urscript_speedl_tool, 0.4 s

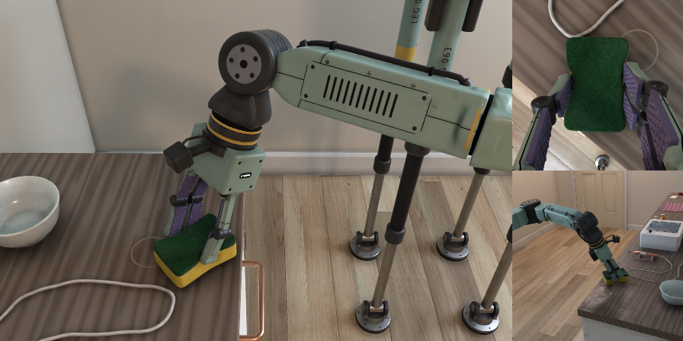R -81 539 469, -33 91 -26, -63 0 77, 51. Camera 582, 0 67 74, 100 0 0

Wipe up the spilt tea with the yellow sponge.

speedl(in_tool([-0.019, -0.067, -0.177, 0.00, 0.00, 0.00]), a=5)
rq_move(149)
